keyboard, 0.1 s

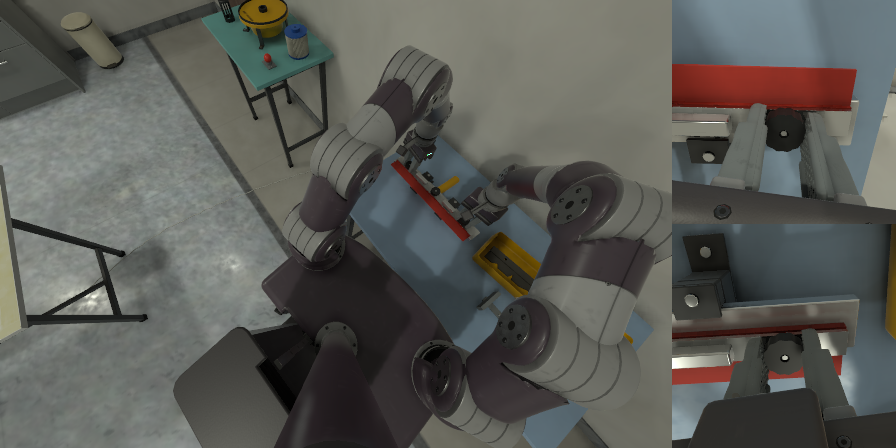R 411 656 281, 0 100 0, 66 0 -75, 29. L 262 656 494, 0 100 0, -43 0 90, 28. Base. Camera 737, 0 93 38, 100 0 0

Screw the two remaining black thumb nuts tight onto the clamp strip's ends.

R> a1 e11 x11 L> e11 x10
